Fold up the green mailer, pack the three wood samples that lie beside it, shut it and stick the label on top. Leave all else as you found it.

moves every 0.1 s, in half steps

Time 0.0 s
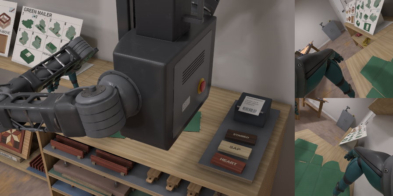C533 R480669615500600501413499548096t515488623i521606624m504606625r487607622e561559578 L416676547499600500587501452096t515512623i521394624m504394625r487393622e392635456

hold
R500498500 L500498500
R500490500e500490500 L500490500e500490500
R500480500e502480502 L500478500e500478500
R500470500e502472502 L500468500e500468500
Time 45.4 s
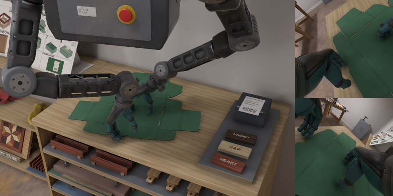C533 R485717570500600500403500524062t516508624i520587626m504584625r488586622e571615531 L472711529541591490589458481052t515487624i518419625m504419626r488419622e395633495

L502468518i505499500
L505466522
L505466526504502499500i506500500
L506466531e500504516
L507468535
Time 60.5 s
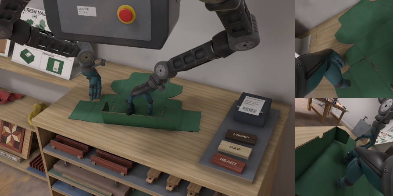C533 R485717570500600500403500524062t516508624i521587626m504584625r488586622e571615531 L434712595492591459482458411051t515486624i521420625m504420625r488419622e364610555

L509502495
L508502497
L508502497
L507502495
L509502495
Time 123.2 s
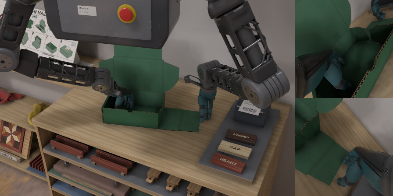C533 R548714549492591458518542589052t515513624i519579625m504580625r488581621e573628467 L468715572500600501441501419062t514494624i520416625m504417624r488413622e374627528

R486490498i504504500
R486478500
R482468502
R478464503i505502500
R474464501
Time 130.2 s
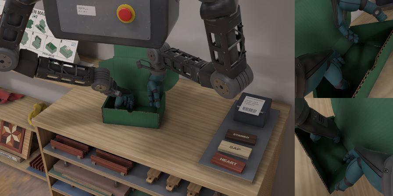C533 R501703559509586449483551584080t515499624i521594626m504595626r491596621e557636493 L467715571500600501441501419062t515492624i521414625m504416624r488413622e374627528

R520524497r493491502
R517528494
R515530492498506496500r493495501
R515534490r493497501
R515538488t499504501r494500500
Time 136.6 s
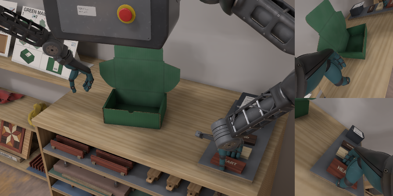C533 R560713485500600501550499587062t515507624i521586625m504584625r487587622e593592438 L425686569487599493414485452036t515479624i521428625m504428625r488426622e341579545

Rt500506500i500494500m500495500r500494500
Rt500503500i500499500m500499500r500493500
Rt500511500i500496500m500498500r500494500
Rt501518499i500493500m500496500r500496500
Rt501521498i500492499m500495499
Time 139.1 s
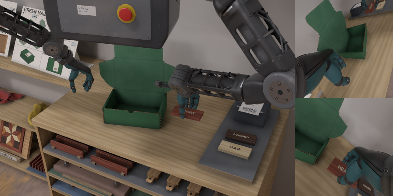C533 R526690530500600500538500593045t515517624i521577626m504577625r487576621e579615446 L425686569487599493414485452036t515479624i521428625m504428625r488426622e341579544

R434498579500492502500
R427498574500490502500
R424498568500490500500
R420498567502490500500
R420500565502490500500e435542563
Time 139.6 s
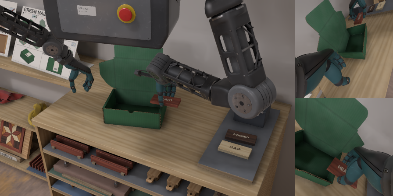C533 R506690550500600500530500596045t515517624i521577626m504577625r487576621e561631460 L425686569487599493414485452036t515479624i521428625m504428625r488426622e341579544

R417502563500490500500e438536566
R417506561500490500500e436530565
R418522551500490502500t500518496m500494499r500499500
R426540540500492502500
R441564526
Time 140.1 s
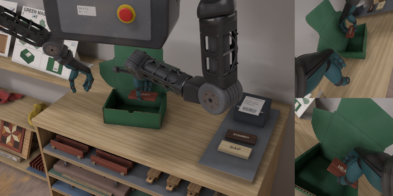C533 R485695565500600500521500598045t515517624i521577626m504577625r487577621e544639477 L425686569487599493414485452036t515479624i521428625m504428625r488426622e341579544

R457580514
R476574505
R492558501
R500546500e496500513
R500536500e500500512
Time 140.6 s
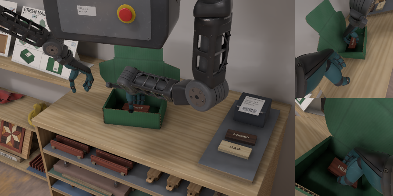C533 R478713567500600500521500598045t515517624i521577626m504577625r487577621e537639482 L425686569487599493414485452036t515479624i521428625m504428625r488426622e341579544

R500520502
R500508498
hold
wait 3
Rt500509499i500495500m500497500r500499500
Rt500499500i500499500m500499500r500499500
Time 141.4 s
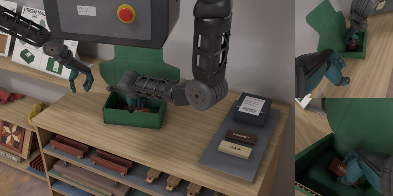C533 R479716567499600500521500598045t515517624i521578626m504577625r487577622e536639482 L425686569487599493414485452036t515479624i521428625m504428625r488426622e341579544

R500500500500500498500t500498500i500502500m500502500r500502500
Rt500500499i500501500m500501500r500501500
Rt500499500i500503500m500503500r500503500
Ri500501500m500501500r500502500
R500494500t500494501i500505500m500505500r500507500
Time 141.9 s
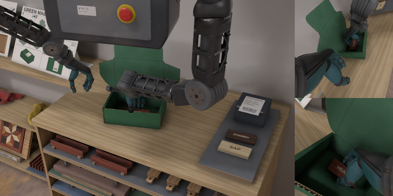C533 R479716567500600500521500598051t515514624i521580626m504580625r487579622e536639483 L425686569487599493414485452036t515479624i521428625m504428625r488426622e341579544

R500482500t500494500i500505500m500505500
R504460499t500495500i500505500m500505500r500506500
R508438499
R523422493r500501500
R540416485
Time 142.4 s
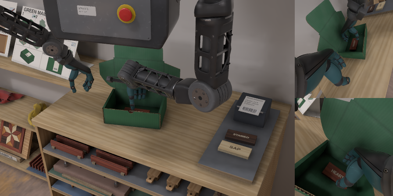C533 R481703567500600500521500598063t515508624i521586626m504585625r487587622e540639479 L425686569487599493414485452036t515479624i521428625m504428625r488426622e341579544

R565434470500504500500e560490462
R579460460500506500500
R591478452500508500500
R593488452498508498500
R593494452498508498500e576464450
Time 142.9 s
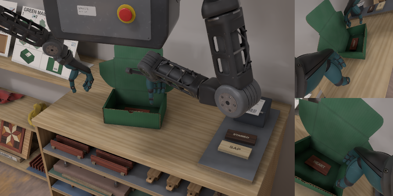C533 R502692556500600500526500597063t515508624i521586626m504586625r487587622e557634465 L425686569487599493414485452036t515479624i521428625m504428625r488426622e341579544

R590496450500508500500e578456452
R590498444500508500500
R585502439500508500500
R578504434500508500500
R575504428500508498500
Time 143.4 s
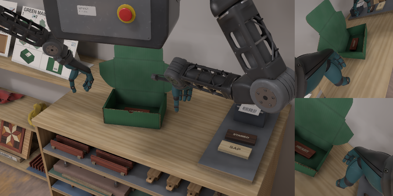C533 R525691540500600500533500594063t515508624i521586626m504586625r487587622e577619451 L425686569487599493414485452036t515479624i521428625m504428625r488426622e341579544

R573506424500508498500e564426462
R571508422500508500500
R571508424500508500500
R573510426500508500500
R578512432500508498500
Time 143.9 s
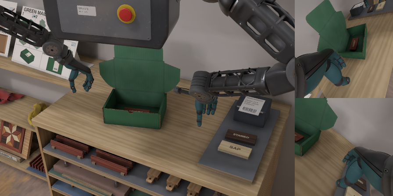C533 R544693519500600500539500592063t515508624i521586626m504586625r487587622e593598443 L425686569487599493414485452036t515479624i521428625m504428625r488426622e341579545

R583516439500508498500
R582528447500508500500e540442515
R579538454500508500500
R564538464500506500500
R547532472498504500500
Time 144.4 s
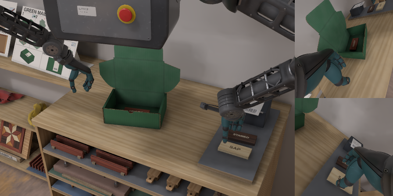C533 R565700505500600500545500589063t515508624i521586626m504586625r487587622e601585445 L425686569487599493414485452036t515479624i521428625m504428625r488426622e341579545

R525518487
R507504495500502498500
R500500500
hold
R500502500
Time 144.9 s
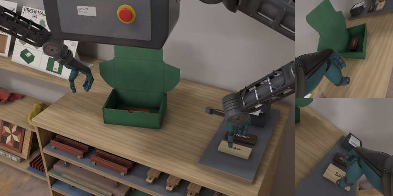C533 R568702503500600500547500588063t515508624i521586626m504586625r487587622e601584445 L425686569487599493414485452036t515479624i521428625m504428625r488426622e341579545

R502516500500498500500
R504530499500496500500
R502536500500496502500
R502536502
R500532500500498500500
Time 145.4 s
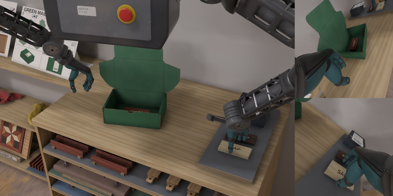C533 R569710503500600500545500589063t515508624i521586626m504586625r487587622e598590443 L425686569487599493414485452036t515479624i521428625m504428625r488426622e341579545

R498526500
R500516500
hold
Rt500512500i500490500m500489500r500488500
Ri500489500
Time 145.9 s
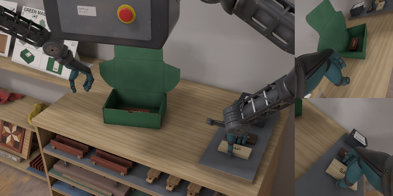C533 R569713503500600500544500590061t515508624i521585626m504584625r487583622e596592442 L425686569487599493414485452036t515479624i521428625m504428625r488426622e341579545

Rm500495500r500495500
Rt500504500i500495500m500497500r500497500
Rt500504500i500495499
Rt500505500
Ri500494500
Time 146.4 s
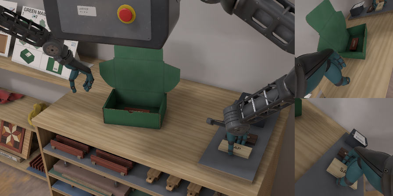C533 R569713503500600500544500590049t515512625i521577625m504576625r487575622e596592442 L425686569487599493414485452036t515479624i521428625m504428625r488426622e341579545

Rt500503500i500499500r500496500
Rt501510499i500496500m500497500
Rt501517498i500493499m500495499r500498499
Rt501519497i499492498r501497499
Rt501520497i499490498m501493499
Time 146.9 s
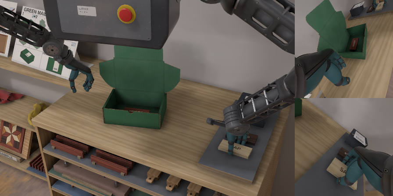C533 R569713503500600500544500590046t515514624i521575625m504574625r487573621e596592442 L425686569487599493414485452036t515479624i521428625m504428625r488426622e341579545

hold
hold
R500484498
R496460499
R487440508
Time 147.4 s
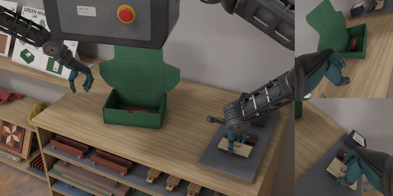C533 R569709503500600500544500590045t516514624i521575625m504574626r488573621e598589443 L425686569487599493414485452036t515479624i521428625m504428625r488426622e341579545

R470432518500498500500
R447436529
R428444539500498500500t500518497i500491499e497514504
R418460549500496500500e475544493
R417474559500492500500e458566487
